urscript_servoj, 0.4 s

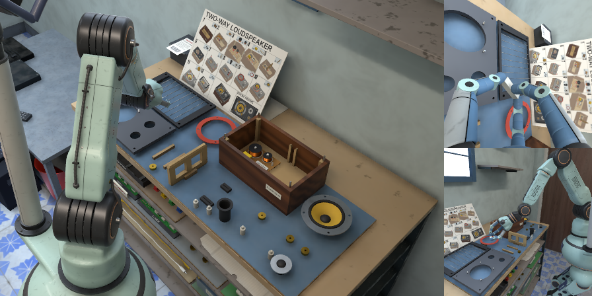R joints -41 27 121 5 -26 52, 450 409 169, 60 53 -60, 80 -47 38, 31, tips 0 -32 146, -4 -3 140, -29 16 147. Torso joints 288. Base. Camera -233 -644 1115, 49 52 -70, 73 -68 0
servoj([-0.7145, 0.4695, 2.1037, 0.0916, -0.4512, 0.9156])
rq_move(199)
set_thumb([0.000, -0.032, 0.146])
set_index([-0.004, -0.003, 0.140])
set_middle([-0.029, 0.016, 0.147])
set_torso([0.288])
set_base([0.000, 0.000, 0.0000])

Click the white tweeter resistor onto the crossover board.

servoj([-0.7667, 0.4954, 2.1251, 0.0571, -0.5634, 0.9224])
rq_move(227)
set_thumb([0.000, -0.021, 0.143])
set_index([-0.006, -0.002, 0.140])
set_middle([-0.017, 0.002, 0.142])
